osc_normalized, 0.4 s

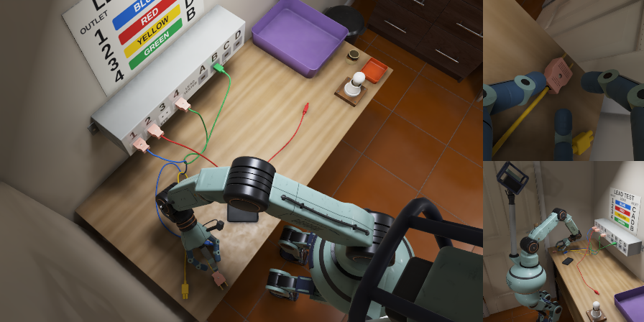R 350 170 836, -66 48 -58, 28 87 41, 37, tips 0 -27 147, 23 13 147, -23 13 146. Base. Camera 267 280 1978, 9 -38 -92, -94 -33 4

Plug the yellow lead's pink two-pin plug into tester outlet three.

[-0.101, 0.109, -0.142, 0.048, 0.054, 0.093, 0.48, 0.000, 0.000, 0.000, 0.000, 0.000, 0.000, 0.000, 0.000, 0.000, 0.000, 0.000, 0.000]
